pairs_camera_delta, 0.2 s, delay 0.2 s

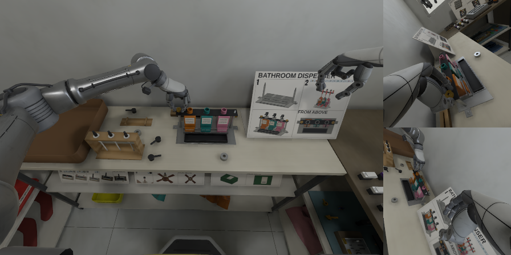R 423 -114 510, 0 63 77, -55 -64 53, 36, tips 14 24 134, 26 77 136, 7 77 135, -11 43 71. L -57 -84 740, 0 63 77, -99 9 -7, 17, tips 16 -33 134, 26 -65 136, 6 -66 136, -11 -47 60. Base. Head 1 51. Camera 652, 0 -63 -78

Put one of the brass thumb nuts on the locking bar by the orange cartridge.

R: position x=+0 y=+0 z=+0 rotation rx=+0.0 ry=+0.0 rz=-0.1 grip=+1 thumb thumb_x=+0 thumb_y=+1 thumb_z=+0 index index_x=+0 index_y=+0 index_z=+0 middle middle_x=+1 middle_y=-1 middle_z=+0 ring ring_x=+0 ring_y=+0 ring_z=+0 | L: position x=-1 y=+0 z=+0 rotation rx=+0.0 ry=-18.8 rz=-23.1 grip=+10 thumb thumb_x=-1 thumb_y=+5 thumb_z=+0 index index_x=-1 index_y=-8 index_z=-1 middle middle_x=+0 middle_y=-7 middle_z=-1 ring ring_x=+0 ring_y=+1 ring_z=+3 | base forward=+0 left=+0 turn_left=+0.0
